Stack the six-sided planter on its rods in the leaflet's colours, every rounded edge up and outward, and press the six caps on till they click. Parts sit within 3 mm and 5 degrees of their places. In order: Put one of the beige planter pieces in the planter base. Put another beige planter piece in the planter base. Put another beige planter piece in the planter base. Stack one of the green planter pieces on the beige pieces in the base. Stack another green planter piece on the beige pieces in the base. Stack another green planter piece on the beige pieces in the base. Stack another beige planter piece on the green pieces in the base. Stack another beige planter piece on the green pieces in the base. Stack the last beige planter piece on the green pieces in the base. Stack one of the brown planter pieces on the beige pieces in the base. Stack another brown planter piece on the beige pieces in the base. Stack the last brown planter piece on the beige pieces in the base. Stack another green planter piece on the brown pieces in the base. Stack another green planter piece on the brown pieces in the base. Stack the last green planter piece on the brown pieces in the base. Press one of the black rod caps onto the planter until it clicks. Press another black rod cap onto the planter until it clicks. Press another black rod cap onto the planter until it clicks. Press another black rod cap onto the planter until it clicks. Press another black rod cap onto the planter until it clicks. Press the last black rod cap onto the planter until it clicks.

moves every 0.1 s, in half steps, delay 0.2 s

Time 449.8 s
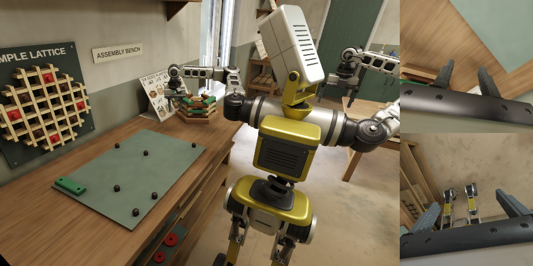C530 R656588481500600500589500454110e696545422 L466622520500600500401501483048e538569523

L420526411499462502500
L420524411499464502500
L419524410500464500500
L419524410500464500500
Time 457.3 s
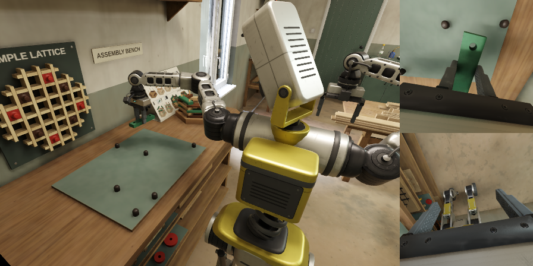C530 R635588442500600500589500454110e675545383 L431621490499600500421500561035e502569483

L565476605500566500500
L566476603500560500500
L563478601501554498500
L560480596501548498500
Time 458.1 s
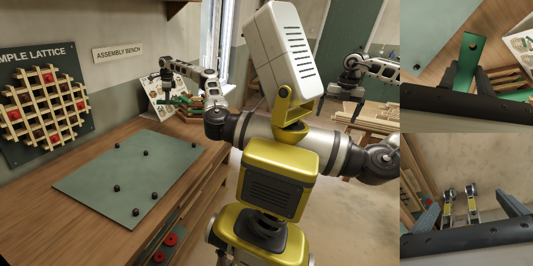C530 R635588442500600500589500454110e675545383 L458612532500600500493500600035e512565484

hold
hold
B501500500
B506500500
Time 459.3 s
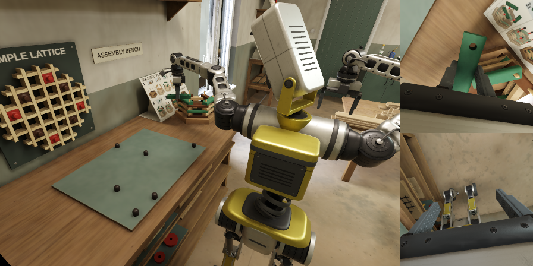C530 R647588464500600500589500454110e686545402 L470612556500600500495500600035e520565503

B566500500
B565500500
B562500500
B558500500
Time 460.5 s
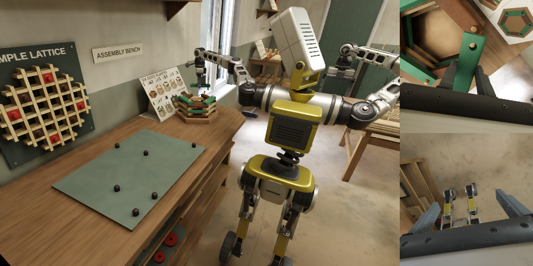C530 R677588521500600500589500454110e716545461 L500612613500600500495500600035e551565562

hold
hold
hold
hold
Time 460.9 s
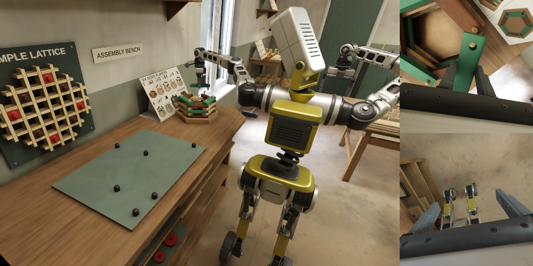C530 R676588520500600500589500454110e716545461 L500612612500600500495500600035e551565562

L484514500
L470528502
L474530500
L487522500
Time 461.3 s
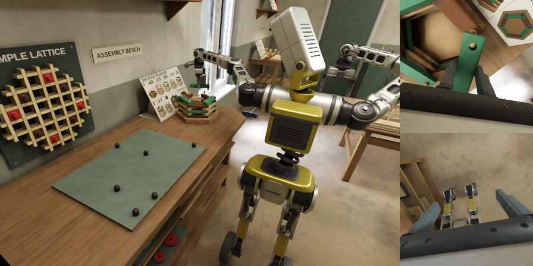C530 R677588520500600500589500454110e716545461 L498614612500600500495500600035e550566562

L497516500
L500516500
L500516500
L500512500
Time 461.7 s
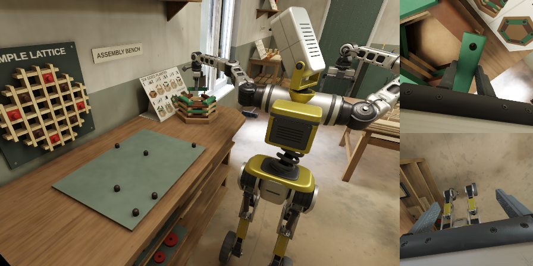C530 R677588520500600500589500454110e716545461 L495619612500600500495500600035e547569562

L500506500
L500502500
hold
hold
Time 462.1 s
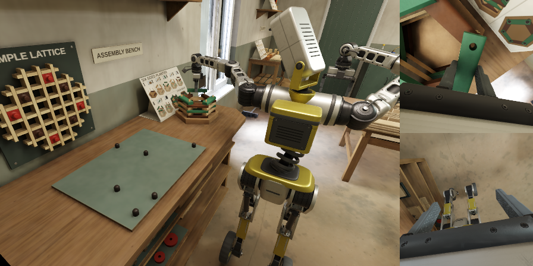C530 R677588520500600500589500454110e716545461 L495621612500600500495500600035e547570562

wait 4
L498500499
hold
hold
hold
L500514500
L500528500
L500526500
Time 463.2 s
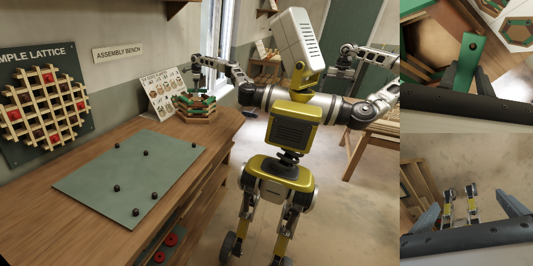C530 R676588520500600500589500454110e716545461 L495621612500600500495500600035e547570562

L501518498500500500513
hold
L500502500
hold
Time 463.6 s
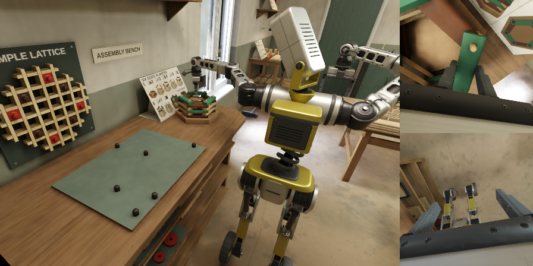C530 R676588520500600500589500454110e716545461 L495626612500600500495500600049e548573563

hold
L500500500
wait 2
L500472500
L499446494500500500488
L500440462
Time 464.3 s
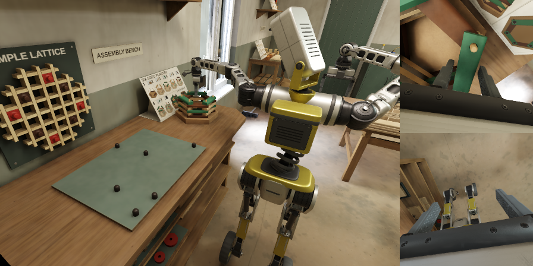C530 R677588520500600500589500454110e716545461 L495627612500600500495500600048e548573563

L502450427
L501470402
L501490389
L499500382
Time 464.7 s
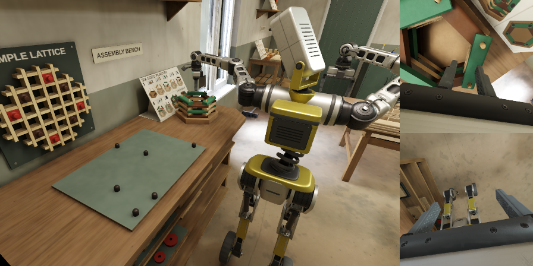C530 R676588520500600500589500454110e716545461 L495615604500600500495500600036e554566562

L500502380
L500502380
L500504380
L500508380
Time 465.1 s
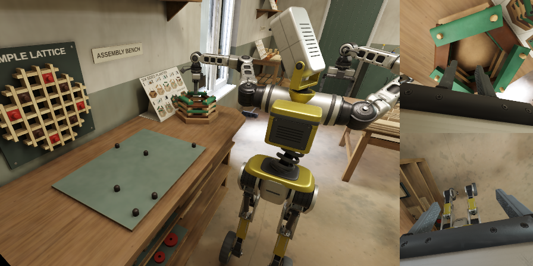C530 R676588520500600500589500454110e716545461 L495614579500600501495499600036e565562561

L499514382
L501524383
L499532385
L500540388499502502500
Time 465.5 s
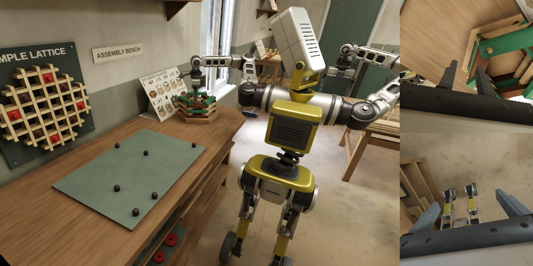C530 R677588520500600500589500454110e716545461 L495615553500600501495499600036e567559560

L498546389
L500548390
L499548392
L500548393
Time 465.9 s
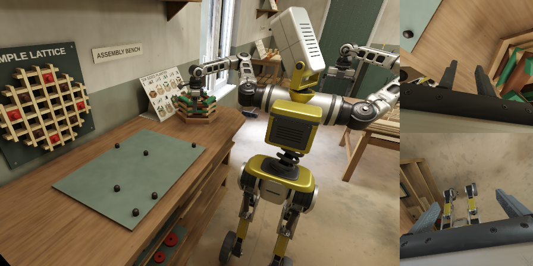C530 R677588520500600500589500454110e716545461 L495624528500600501496499600036e559558560

L500548393
L499546398
L500544406
L500534426
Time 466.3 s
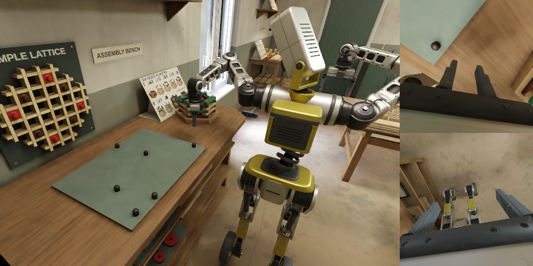C530 R677588520500600500589500454110e716545461 L495634504500600501496499600036e539559558

L500522449
L500510474
hold
hold
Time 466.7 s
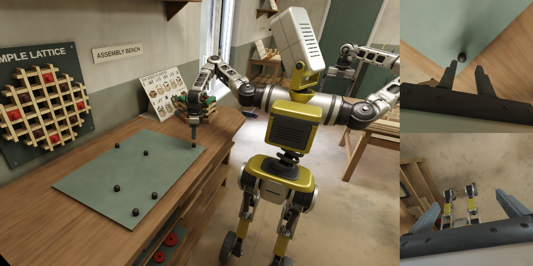C530 R676588520500600500589500454110e716545461 L495642488500600500496500600036e520563551

hold
L503520500
L504540498
L502546497
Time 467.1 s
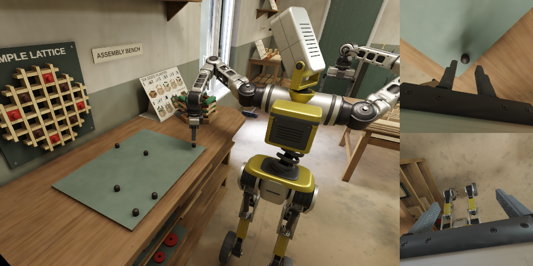C530 R677588520500600500589500454110e716545461 L496642487500600500496500600036e519563550

L500544500
L502534501
L500522500
L500512500
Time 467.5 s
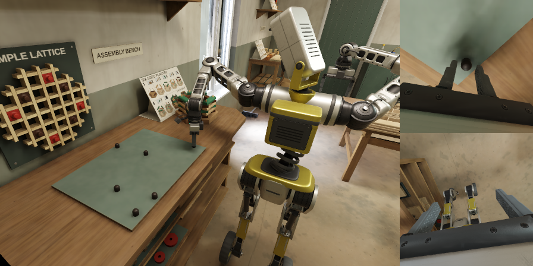C530 R676588520500600500589500454110e716545461 L496652486500600500496500600036e515564548

hold
hold
hold
L500500500500500500476
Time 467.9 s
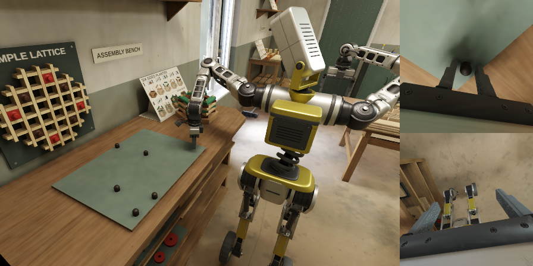C530 R677588520500600500589500454110e716545461 L496655486500600500496500600036e514565547

hold
hold
hold
hold
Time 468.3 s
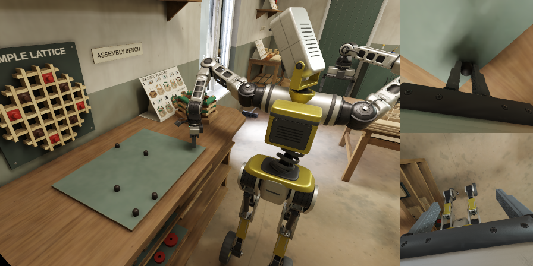C530 R677588520500600500589500454110e716545461 L496655486500600500496500600021e514565547

hold
L500470500
L496438505
L481422524500504500500
L466420547501506498500
L466430578501510498500
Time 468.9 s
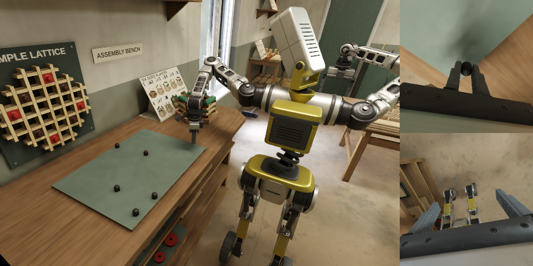C530 R677588520500600500589500454110e716545461 L495646487500600500496500600021e517564549

L479446601500514500500
L501452608500516500500e606490533
L523452610500516500500
L534450609500518500500
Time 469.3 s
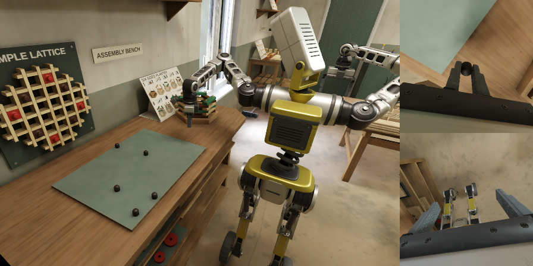C530 R676588520500600500589500454110e716545461 L490632506500600500505500600021e534559556

L538450607501520498500
L539452605501522498500
L538456607501522498500
L534462611501522498500
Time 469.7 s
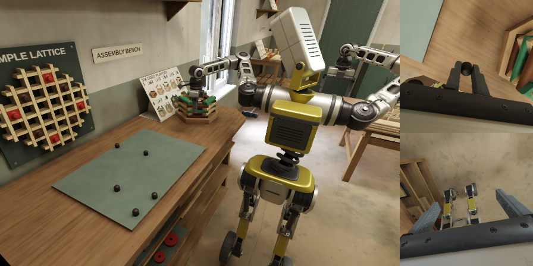C530 R677588520500600500589500454110e716545461 L497621529500600500519500598021e559558560

L530470613501522498500
L525480617500522500500
L521488621500520500500
L518494622503520500500
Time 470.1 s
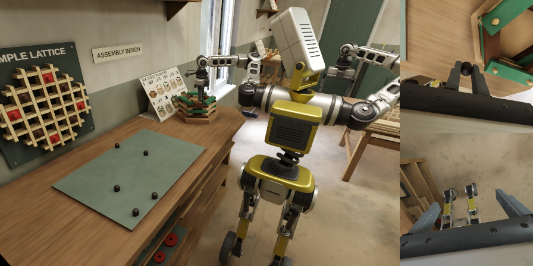C530 R677588520500600500589500454110e716545461 L504613554500600499536501593021e575558558

L516498622503520500500
L516500622503518500500
L514502624503518500500
L511502618503516500500
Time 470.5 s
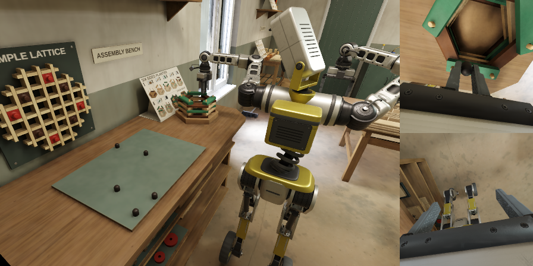C530 R677588520500600500589500454110e716545461 L508612581500600499549501587021e577561558

L510502610501514498500
L509500586501510498500
L507500559503506500500
L502500530
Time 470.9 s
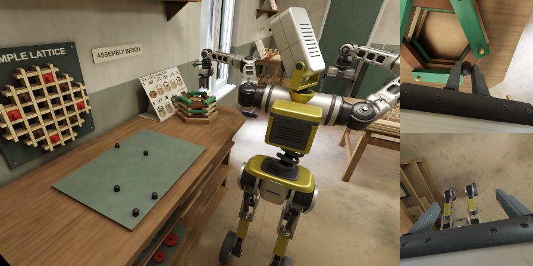C530 R676588520500600500589500454110e716545461 L512612606500600498559501580021e569563561

hold
hold
L497500500
L499500502
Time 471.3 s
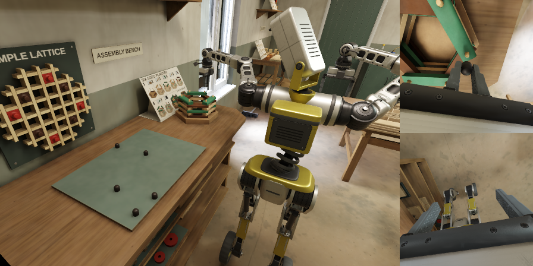C530 R677588520500600500589500454110e716545461 L512612611500600500561500580021e564564562

hold
L497502500
L492514504
L489528507
L491530505
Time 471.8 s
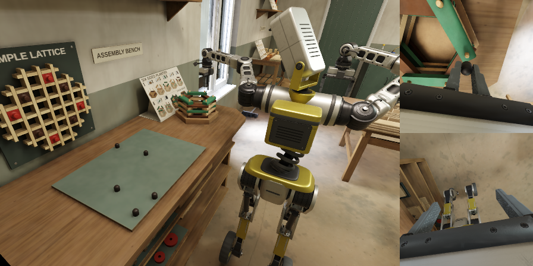C530 R677588520500600500589500454110e716545461 L512612611500600500561500580021e564564562

L495522503
L499516502
L500514500
L500512500
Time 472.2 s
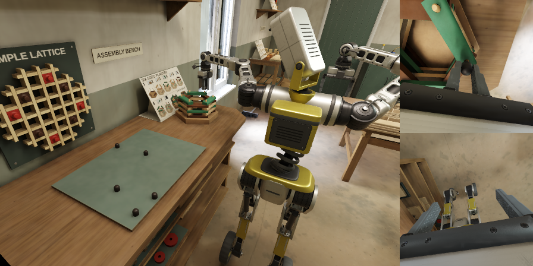C530 R676588520500600500589500454110e716545461 L510618612500600500561500580021e562567563

L502510501
L500508500
hold
L500500500
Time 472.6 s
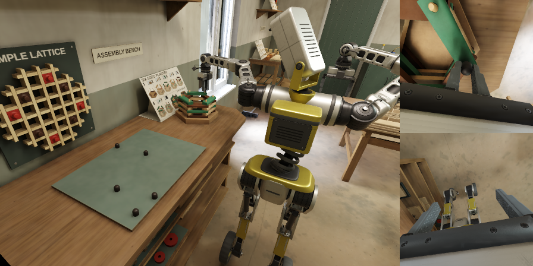C530 R677588520500600500589500454110e716545461 L510620613500600500561500580021e562569563

hold
L500500500
L500506500
L500512500
L500514500
L500518500
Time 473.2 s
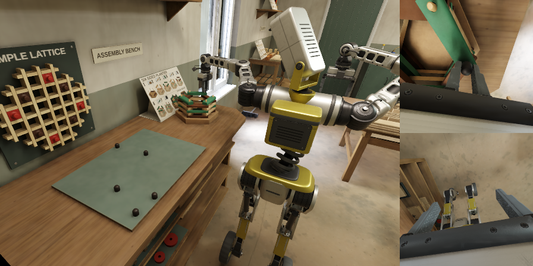C530 R677588520500600500589500454110e716545461 L510621613500600500561500580021e562569563

L500518500
hold
hold
hold
L500506500
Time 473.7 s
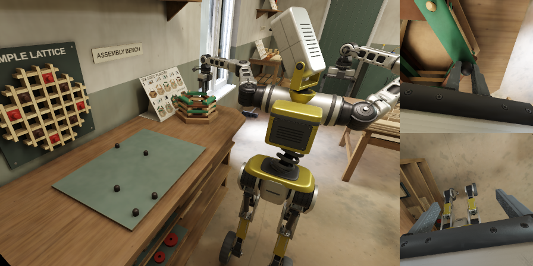C530 R677588520500600500589500454110e716545461 L510622613500600501561500579021e563569563

L500496500
L500494500
hold
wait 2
L500496500500500500515
